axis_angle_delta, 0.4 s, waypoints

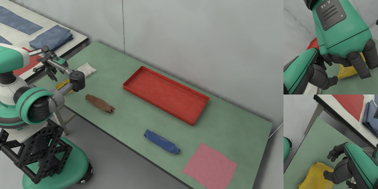R 371 176 82, 6 -36 -93, 18 92 -34, 34, tips 15 22 124, 24 72 125, 6 71 125, -10 40 66, -21 39 59. L 464 171 80, 2 -36 -93, -3 93 -36, 20, tips 15 -23 124, 15 -72 125, 6 -43 74, -10 -40 66, -21 -39 60. Base. Camera -218 -1026 1274, 55 36 -76, 58 -82 3

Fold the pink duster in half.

right position: 1.6 -11.0 3.7; rotation: 0.53 -0.14 -0.84 25.6; thumb: 0.0 0.0 0.0; index: 0.0 0.0 0.0; middle: 0.0 0.0 0.0; ring: 0.0 0.0 0.0; little: 0.0 0.0 0.0
left position: 1.9 -0.7 2.8; rotation: 0.36 0.10 0.93 27.7; thumb: 0.0 0.0 0.0; index: 0.0 0.0 0.0; middle: 0.0 0.0 0.0; ring: 0.0 0.0 0.0; little: 0.0 0.0 0.0
base: 0.0 0.0 0.0
